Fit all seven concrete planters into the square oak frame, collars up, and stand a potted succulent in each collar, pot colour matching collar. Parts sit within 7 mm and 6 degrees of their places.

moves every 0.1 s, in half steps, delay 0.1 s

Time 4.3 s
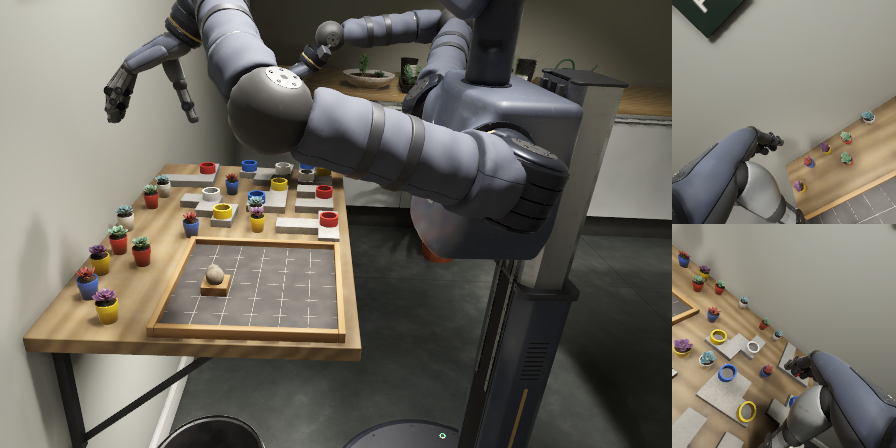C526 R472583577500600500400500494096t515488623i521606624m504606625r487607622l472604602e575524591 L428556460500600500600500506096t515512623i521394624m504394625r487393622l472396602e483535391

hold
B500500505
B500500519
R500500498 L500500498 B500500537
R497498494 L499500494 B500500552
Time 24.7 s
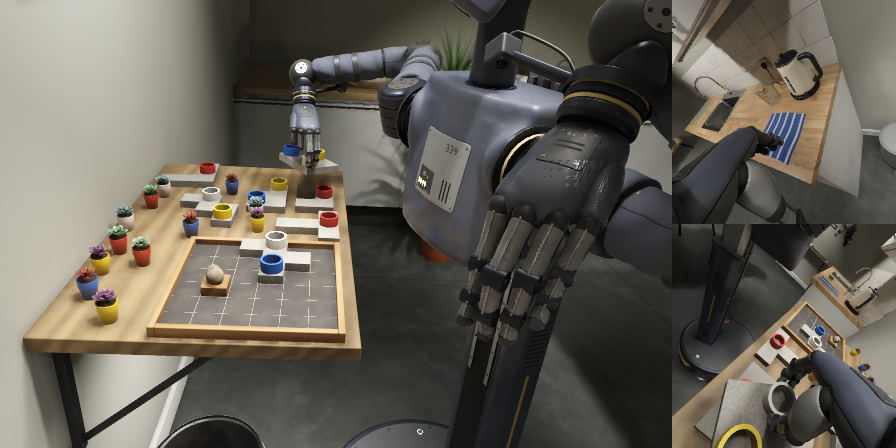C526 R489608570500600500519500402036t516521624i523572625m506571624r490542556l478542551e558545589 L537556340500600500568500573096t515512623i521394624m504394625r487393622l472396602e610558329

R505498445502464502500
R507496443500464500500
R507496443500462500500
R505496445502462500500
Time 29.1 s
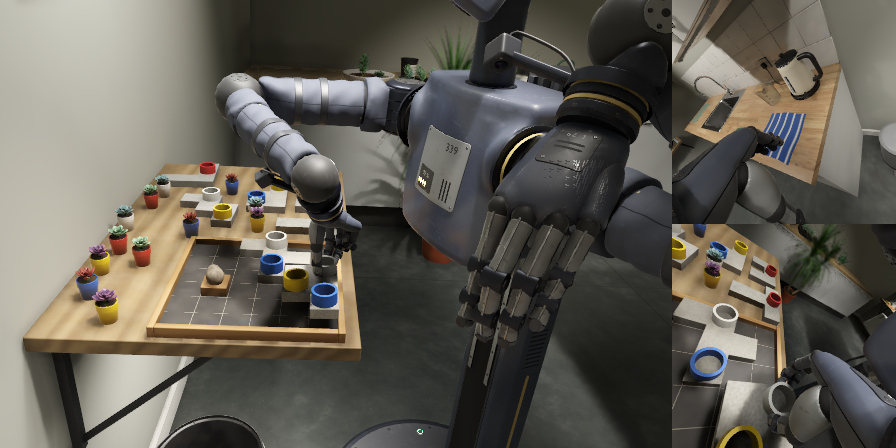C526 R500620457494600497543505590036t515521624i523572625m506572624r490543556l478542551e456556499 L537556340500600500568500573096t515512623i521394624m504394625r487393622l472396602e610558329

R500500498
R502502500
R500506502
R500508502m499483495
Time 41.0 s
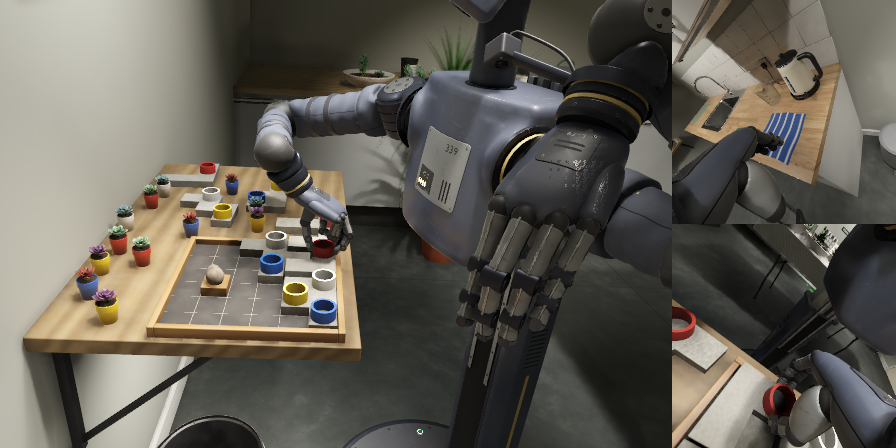C526 R500625482499600499600501504036t514520624i523571625m505571625r489543556l478541551e472581555 L537556340500600500568500573096t515512623i521394624m504394625r487393622l472396602e610558329

R500506500
R500506500
R502504500
hold
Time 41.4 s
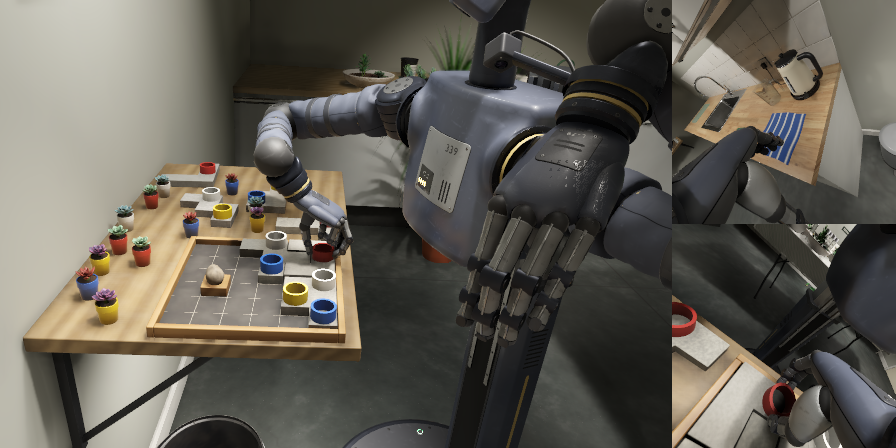C526 R500627482499600499600501504036t514520624i523571625m505571625r489543556l478541551e473581555 L537556340500600500568500573096t515512623i521394624m504394625r487393622l472396602e610558329

hold
Rt504539486i499480494
R500500502t501519496i499490498m501491497
R500502502t500499500i499500500m500500501
Rt500498500i499502500m500502500
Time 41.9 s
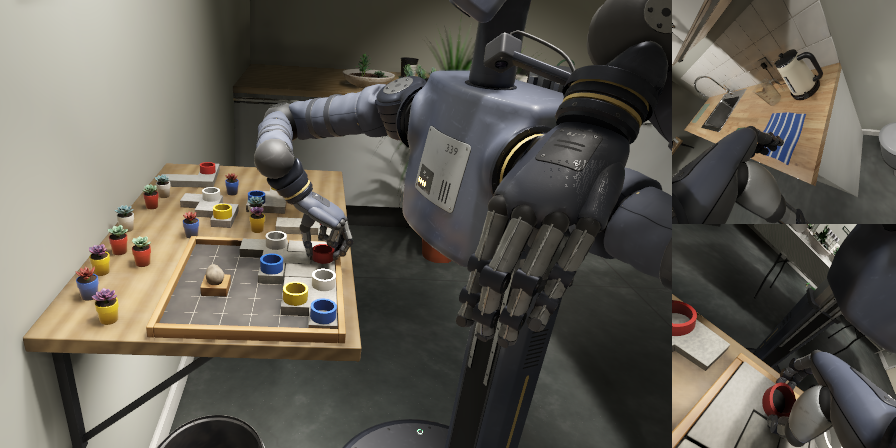C526 R500627482499600499600501504038t514519625i523571625m506571625r489543556l478541551e473581555 L537556339500600500568500573096t515512623i521394624m504394625r487393622l472396602e610558329

Rt500498500i500503500m499503500
Rt500498500i500504500m500504500
Rt500493500i500508500m500508500r500499502l500499501
Rt501498500i500503500m501503500r501497503l500499503
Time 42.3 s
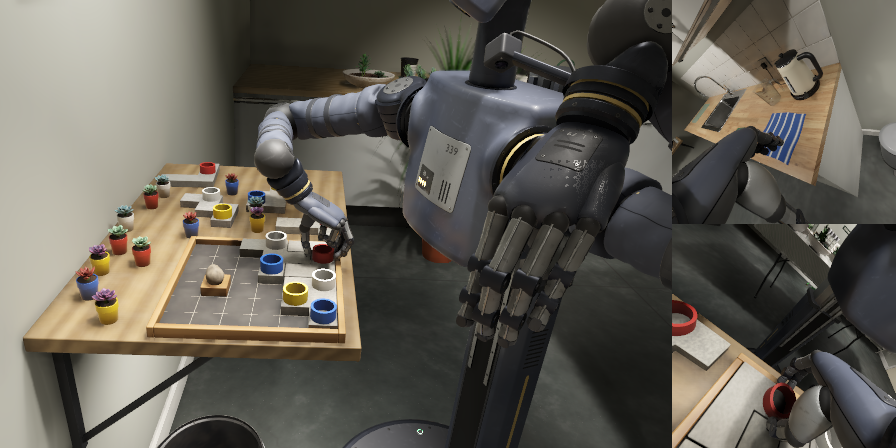C526 R500627482498600499600502504044t514516625i523575625m505575626r489542556l478541551e473581555 L537556340500600500568500573096t515512623i521394624m504394625r487393622l472396602e610558329

R501484506t501493500i501508500m501508500r500498506
R501466516t501496500r500499504l501499506
R502462542500506500500r500500503
R506466570502512500500t500499500r500500502l500500503
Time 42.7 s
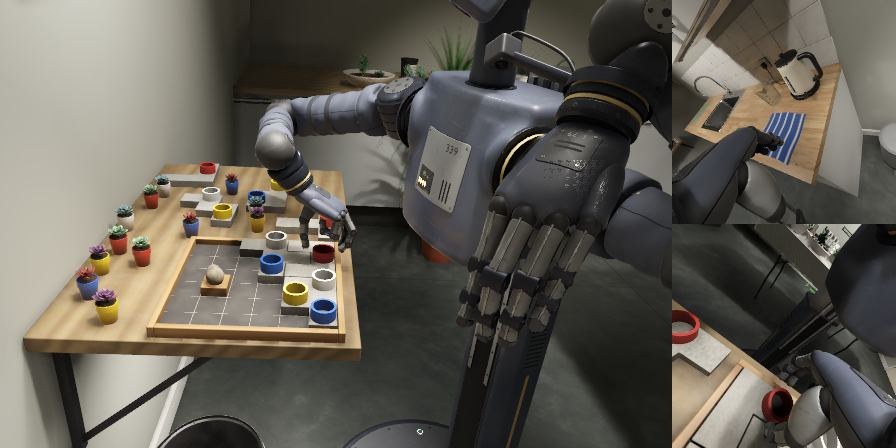C526 R500623485498600499600502503059t515510625i524584625m506583626r490540562l478540556e473580557 L537556339500600500568500573096t515512623i521394624m504394625r487393622l472396602e610558329

R508476588502516498500r500500502l500500502
R509488598500520498500r500500502
R507496600500522498500r500500502
R507500600502520500500r500500502
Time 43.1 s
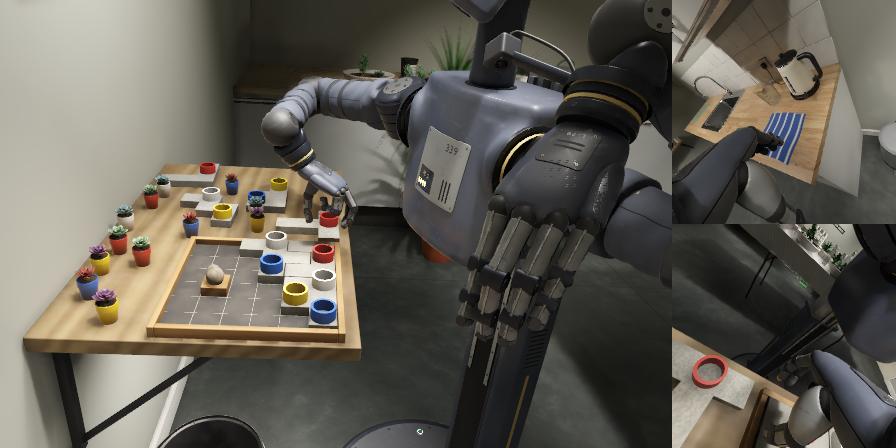C526 R502618507499600499599500487060t515509625i524584625m506584626r490540564l478539559e497564581 L537556340500600500568500573096t515512623i521394624m504394625r487393622l472396602e610558329

R508504594502520500500
R508510586500518498500
R504514566500512498500e572462516
R502518542
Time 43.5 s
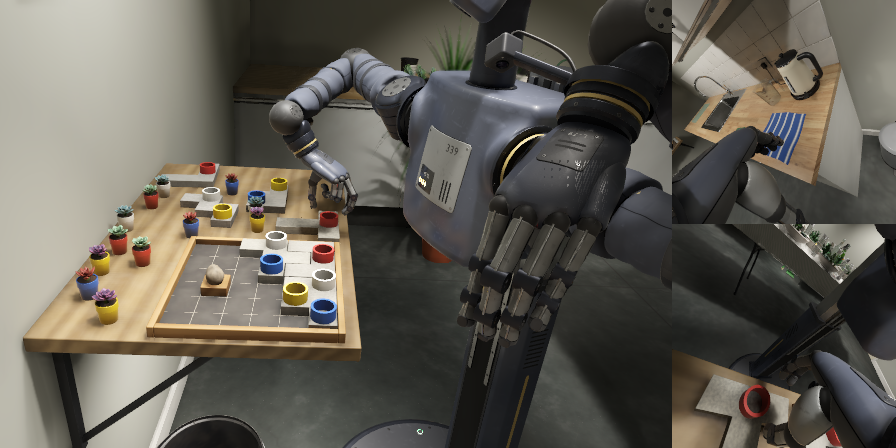C526 R503620525500600499597499475060t515509625i524584625m506584626r490540566l478539559e519551590 L537556340500600500568500573096t515512623i521394624m504394625r487393622l472396602e610558329

R500514520
hold
hold
hold
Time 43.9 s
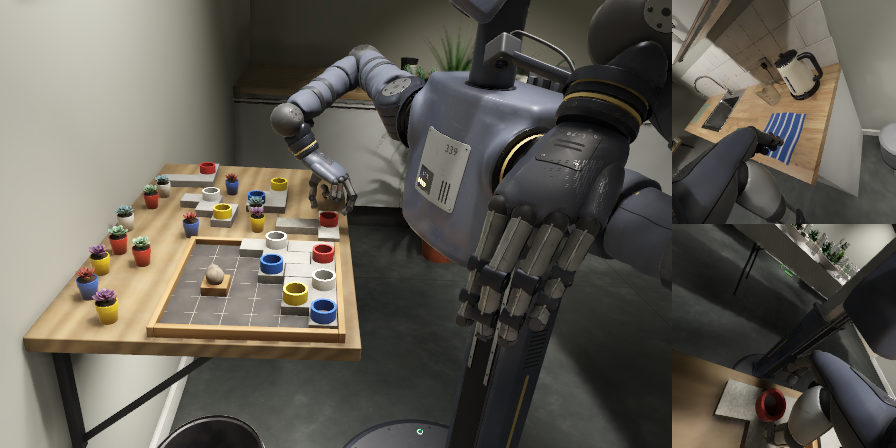C526 R503622528500600500597500475060t515509625i524584625m506584626r490540566l478539559e521550591 L537556339500600500568500573096t515512623i521394624m504394625r487393622l472396602e610558329

R500516500t500502500i500498500m500497500
R498532500t500505500i500495500m500495500
R498534500m500495500
R500526498t500504500i500495500m500494500
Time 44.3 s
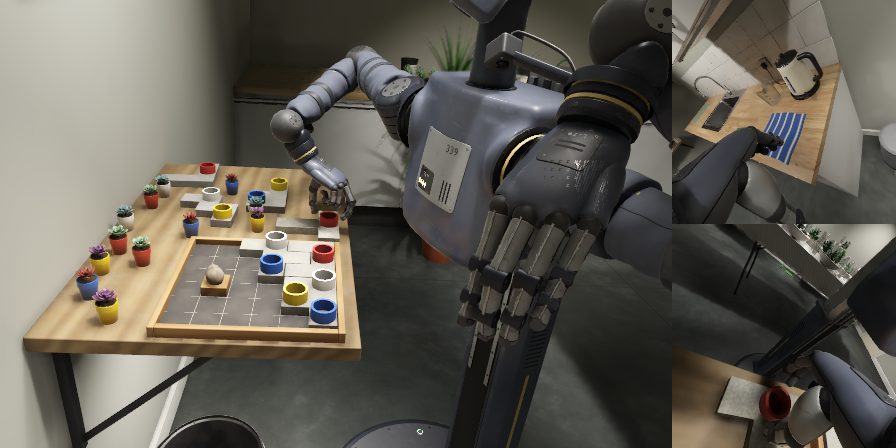C526 R503627528500600500597500475053t515513625i524580625m506580626r490540566l478539559e519551590 L537556340500600500568500573096t515512623i521394624m504394625r487393622l472396602e610558329

Rt500504500i500495500m500494500
R500504500t500504500i500495500m500494500
R500500500t500504500i500495500m500494500
Rt500504500i500495500m500494500
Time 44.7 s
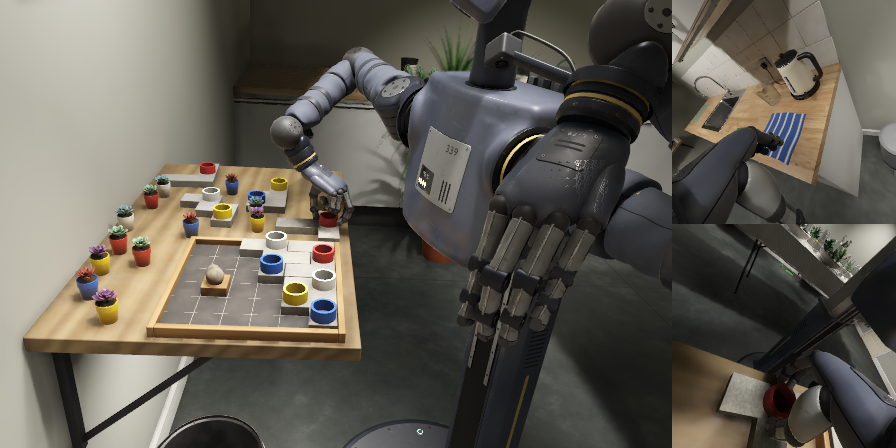C526 R503629528500600500597500475043t515516625i524575625m506574626r490540566l478539559e518551590 L537556340500600500568500573096t515512623i521394624m504394625r487393622l472396602e610558329

Rt500504500i500495500m500500499
Rt499500500i500495500
Rt500508499i499496499m500494498l501500500
Rt502523494i499490497m500486496r500501498l501500498
R500496500t503530491i498486496m500483495r500500497
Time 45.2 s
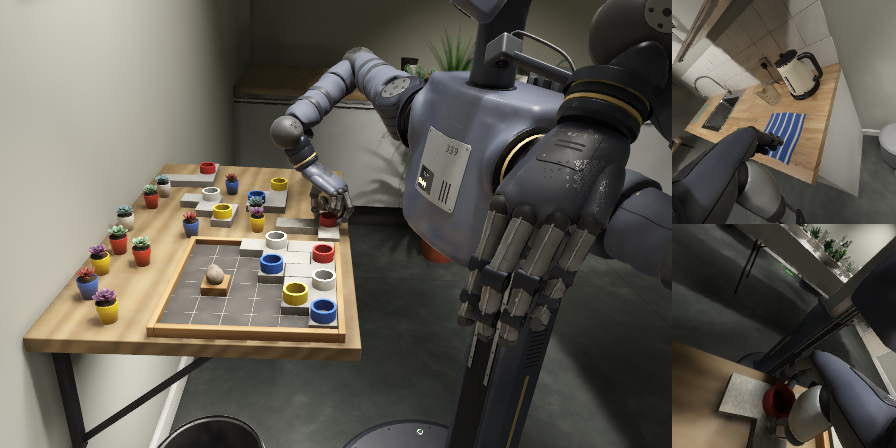C526 R503629528500600500597500475037t515519624i524571625m506572625r490540565l479539559e518551590 L537556340500600500568500573096t515512623i521394624m504394625r487393622l472396602e610558329

R498478500l501500497
R497452494t503531490i498484496m499482494r500500497
R496428478500504502500t503534488i498483495m499481493r500500497l501500498
R493416463500512502500t502538486i498481494m500479492l500500498
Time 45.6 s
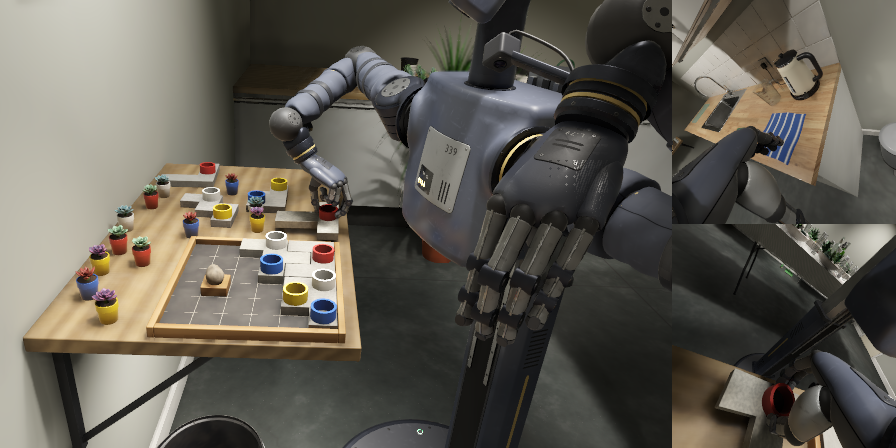C526 R502620526500600500596500473035t516520624i524571625m505571625r490540562l479539556e519551590 L537556340500600500568500573096t515512623i521394624m504394625r487393622l472396602e610558329

R487424449500522500500t503540485i497480494r500500497l500500498
R483444439500532500500m500479492l500500498
R480466434498538502500r500501497l500501498
R478482430498538502500
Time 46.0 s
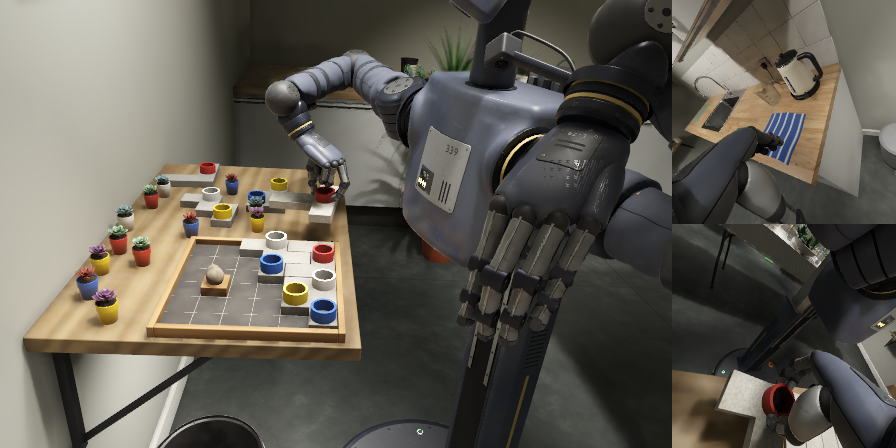C526 R499608513499600500588500453035t516520625i524570625m506570625r490540559l479540553e514554589 L537556340500600500568500573096t515512623i521394624m504394625r487393622l472396602e610558329

R479492428498538502500
R479496426498538502500r500501499l500501499
R479498426498538502500
R479498428500538502500
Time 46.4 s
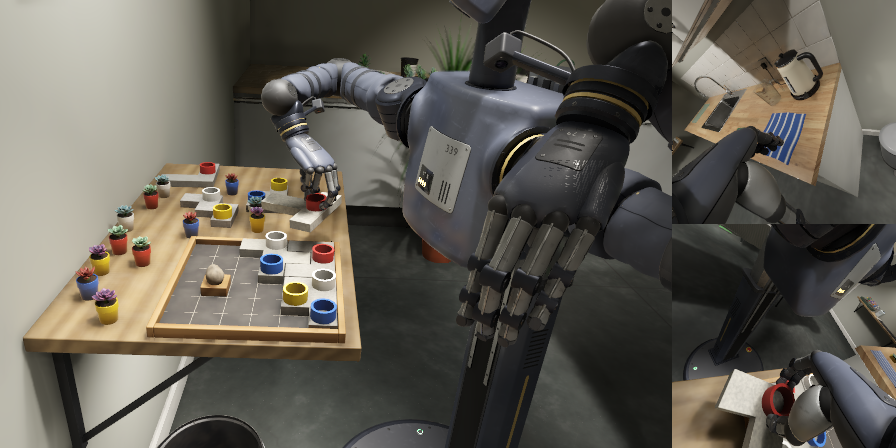C526 R494607497499600499571500430035t516520625i524570625m506570625r490541557l478541552e503560585 L537556340500600500568500573096t515512623i521394624m504394625r487393622l472396602e610558329

R479498428500538504500t503541484r499501499l500501499
R479498426498536504500e447522471
R479498426498536504500e444518463
R479498426500538504500e442516461
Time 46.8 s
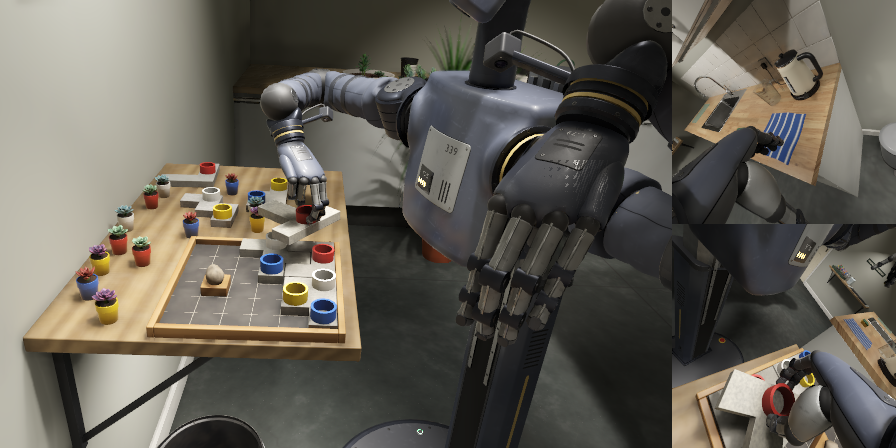C526 R490607481497600500549501413035t516520625i524570625m506571626r490542556l478542551e490565577 L537556340500600500568500573096t515512623i521394624m504394625r487393622l472396602e610558329

R479498426500538502500e442522455
R479498426498538504500e443522447
R479498426500538504500e441522441
R479496426500538504500e440516433
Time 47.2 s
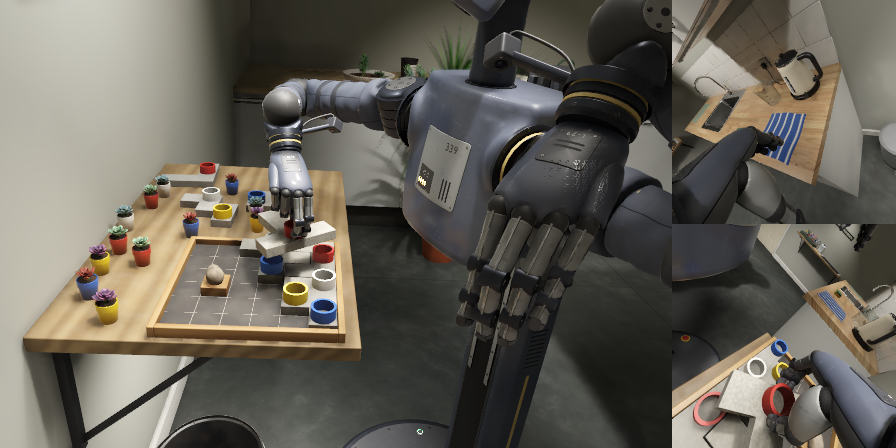C526 R486607465496600501522502403035t516520625i524570625m506571626r490542556l478542551e478570565 L537556340500600500568500573096t515512623i521394624m504394625r487393622l472396602e610558329

R477496426500538504500
R477498426500538502500
R479500428500538502500
R479504428502536504500
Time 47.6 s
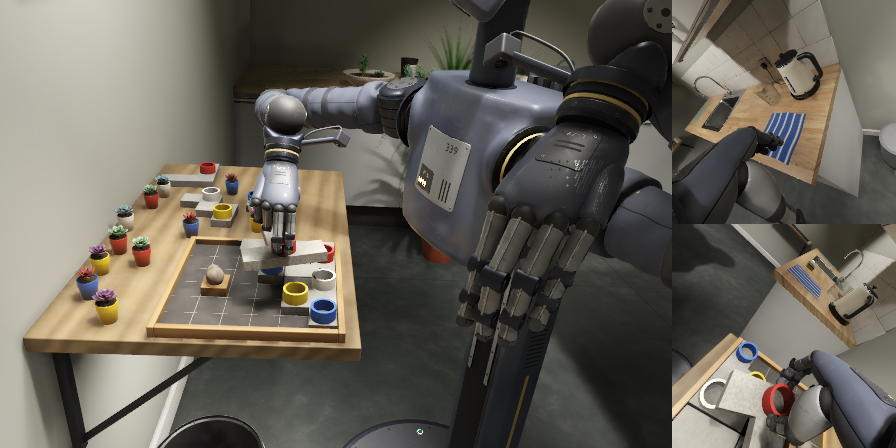C526 R481607448496600503494502400035t516520625i524570625m506571626r490542556l478542551e466573548 L537556339500600500568500573096t515512623i521394624m504394625r487393622l472396602e610558329

R479510424502532504500
R479518426500526502500t502540484r500501499
R485528447500516502500
R491530471
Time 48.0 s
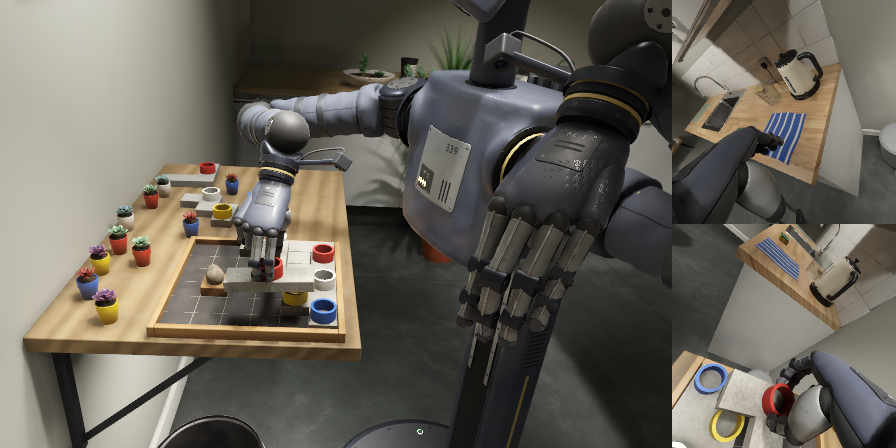C526 R477611434496600504476503403035t516520625i524570625m506571626r490542556l478542551e461576533 L537556339500600500568500573096t515512623i521394624m504394625r487393622l472396602e610558329

R495518490
R498504500
hold
hold
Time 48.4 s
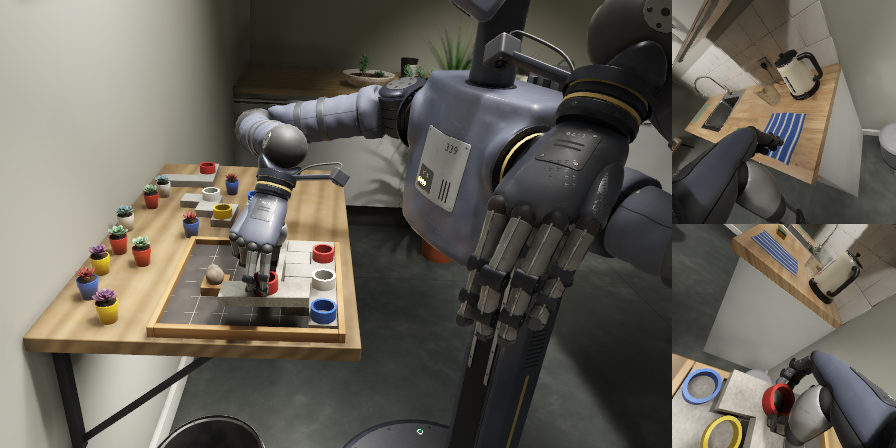C526 R476615432495600504474503403035t515520624i524570625m506571626r490543556l478542551e461579529 L537556340500600500568500573096t515512623i521394624m504394625r487393622l472396602e610558329

R500502498502498504500
R500510496503496508500
R500516498
R502518500
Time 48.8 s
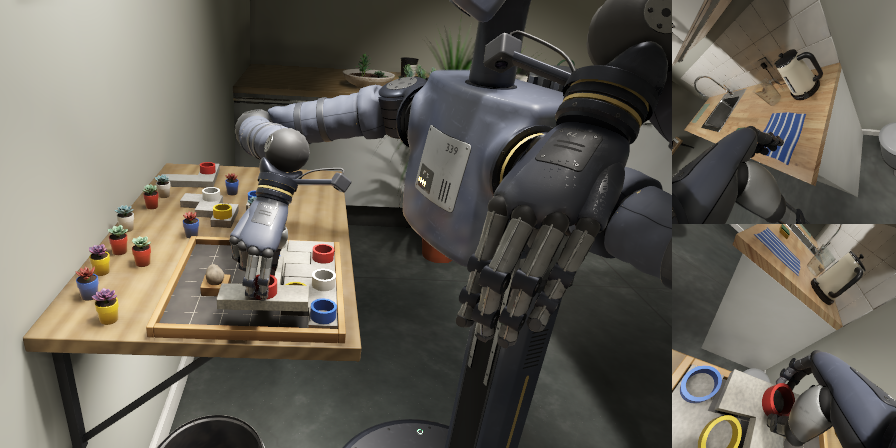C526 R476617431491600505476502403035t516520624i524570625m506571626r490543556l478542551e461580528 L537556339500600500568500573096t515512623i521394624m504394625r487393622l472396602e610558329

R502516500
R500514500
hold
hold
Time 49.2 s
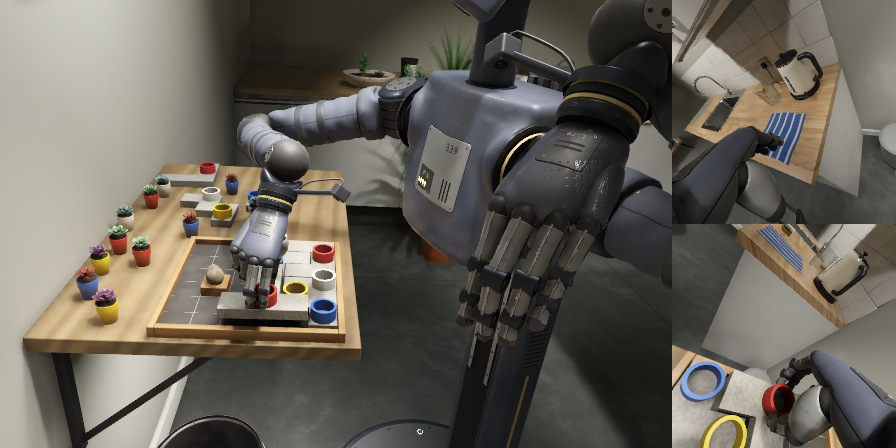C526 R476621431492600505476503403035t515520624i524570625m506571626r490543556l478542551e461582529 L537556339500600500568500573096t515512623i521394624m504394625r487393622l472396602e610558329

R502496500
hold
hold
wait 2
R500498500500502500500
